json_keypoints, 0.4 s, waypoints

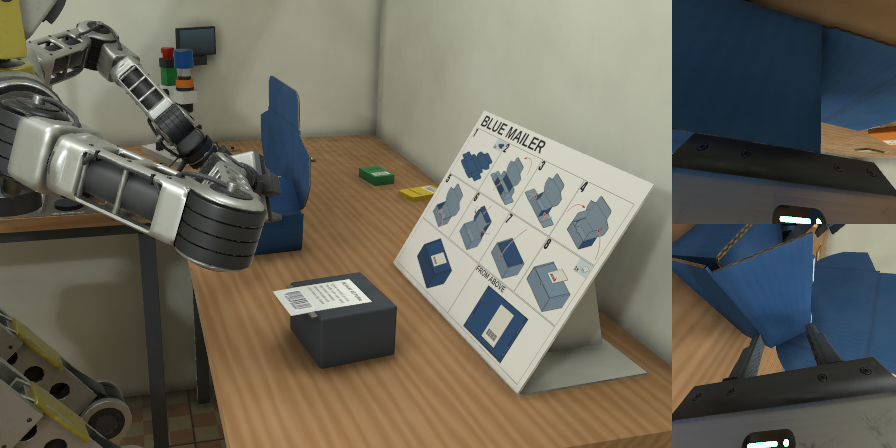R 443 -66 107, 65 63 -42, 7 51 86, 60. L 479 165 25, 61 -9 -79, 15 99 0, 3. Base. Camera -49 -1215 527, 44 82 -35, 88 -47 2
{"right": {"points": [364.4, -140.9, 158.4, 439.8, -85.8, 73.2, 445.7, -45.6, 141.7]}, "left": {"points": [406.1, 175.4, 120.0, 480.9, 175.8, 25.5, 477.6, 153.6, 25.5]}, "base": [0.0, 0.0, 0.000]}

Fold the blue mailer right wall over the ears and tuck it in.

{"right": {"points": [366.9, -133.7, 149.7, 439.9, -87.8, 57.2, 447.7, -40.6, 121.4]}, "left": {"points": [405.9, 174.3, 116.3, 480.4, 172.8, 21.7, 477.3, 153.0, 21.7]}}
